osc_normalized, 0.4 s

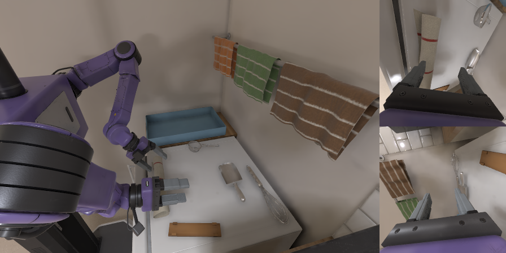R 471 -209 180, 99 1 -17, -17 0 -99, 58. L 393 14 98, 60 -12 -79, 80 1 60, 81. Base. Camera 430 -536 644, 16 81 -57, 98 -22 -2

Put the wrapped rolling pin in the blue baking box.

[0.206, -0.074, 0.149, 0.003, -0.001, 0.004, -0.10, -0.012, -0.063, -0.063, -0.075, 0.398, -0.032, -0.72, 0.000, 0.000, 0.000]
